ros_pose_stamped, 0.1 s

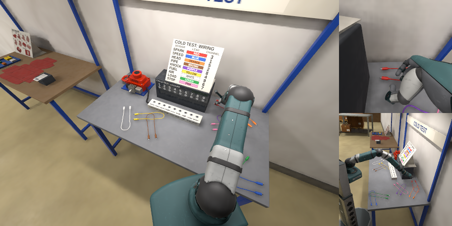R 665 -431 93, 45 18 -87, 30 -95 -4, 17, tips 17 25 106, 17 69 108, 6 43 74. Base. Head -15 49. Camera 16 153 856, 64 -17 -75, -26 -97 0
pose: {position: {x: 0.6653, y: -0.4311, z: 0.0933}, orientation: {x: -0.957, y: -0.143, z: -0.246, w: 0.059}}
gripper: {position: 0.0167}
thumb: {thumb_x: 0.0173, thumb_y: 0.0246, thumb_z: 0.1063}
index: {index_x: 0.0173, index_y: 0.0694, index_z: 0.1078}
middle: {middle_x: 0.0059, middle_y: 0.0433, middle_z: 0.0743}
base: {forward: 0.0000, left: 0.0000, turn_left: 0.000}
head: {pan: -0.259, tilt: 0.854}

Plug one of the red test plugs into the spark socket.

pose: {position: {x: 0.6931, y: -0.4531, z: 0.0673}, orientation: {x: -0.954, y: -0.144, z: -0.257, w: 0.052}}
gripper: {position: 0.0168}
thumb: {thumb_x: 0.0172, thumb_y: 0.0245, thumb_z: 0.1063}
index: {index_x: 0.0173, index_y: 0.0694, index_z: 0.1077}
middle: {middle_x: 0.0059, middle_y: 0.0433, middle_z: 0.0738}
base: {forward: 0.0000, left: 0.0000, turn_left: -0.001}
head: {pan: -0.260, tilt: 0.855}
